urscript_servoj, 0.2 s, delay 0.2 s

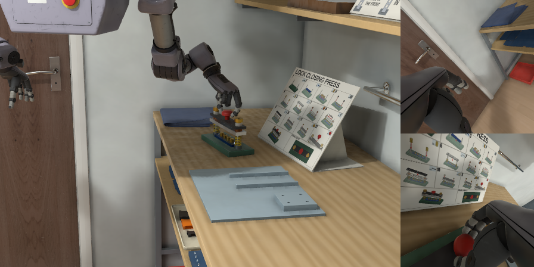R joints 36 -4 51 -37 -103 113, 547 -337 129, -1 0 -100, -40 -92 0, 39, tips 15 21 125, 23 75 126, 5 73 126, -12 43 56, -28 40 51. L joints -34 33 137 11 -63 26, 321 340 175, 0 0 -100, -100 0 0, 96, tips 15 12 123, 26 -105 124, 5 -106 125, -16 -106 122, -40 -102 103. Torso joints 605. Base. Camera -1368 -649 589, 94 20 -27, 21 -98 1
servoj([0.6241, -0.0714, 0.8908, -0.6461, -1.8004, 1.9710]) # right
rq_move(152) # right
set_thumb([0.015, 0.021, 0.125]) # right
set_index([0.023, 0.075, 0.126]) # right
set_middle([0.005, 0.073, 0.126]) # right
set_ring([-0.012, 0.043, 0.056]) # right
set_little([-0.028, 0.040, 0.051]) # right
servoj([-0.5918, 0.5735, 2.3883, 0.1988, -1.1081, 0.4577]) # left
rq_move(0) # left
set_thumb([0.015, 0.012, 0.123]) # left
set_index([0.026, -0.105, 0.124]) # left
set_middle([0.005, -0.106, 0.125]) # left
set_ring([-0.016, -0.106, 0.122]) # left
set_little([-0.040, -0.102, 0.103]) # left
set_torso([0.605])
set_base([0.000, 0.000, 0.0000])

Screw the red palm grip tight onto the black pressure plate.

servoj([0.3372, -0.0575, 1.3497, -0.6399, -1.4148, 1.1383]) # right
rq_move(134) # right
set_thumb([0.016, 0.018, 0.125]) # right
set_index([0.023, 0.079, 0.126]) # right
set_middle([0.005, 0.077, 0.126]) # right
set_little([-0.027, 0.039, 0.051]) # right
servoj([-0.5890, 0.5692, 2.3880, 0.1986, -1.1104, 0.4536]) # left
